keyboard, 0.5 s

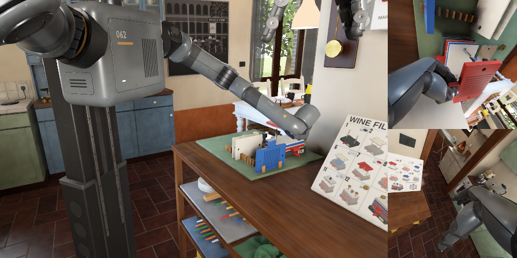R 173 -22 401, 0 100 0, 90 0 -43, 96, tips 17 -13 122, 29 106 123, 6 107 125, -18 107 121. L 450 335 1079, 30 -4 95, -1 -100 -4, 6, tips 17 -38 123, 25 -60 125, 6 -60 124, -13 -54 121. Base. Camera 499, -1 30 95, 100 3 0

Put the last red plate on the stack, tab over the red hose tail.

L> d2 f14 s5 k1 j2 x6
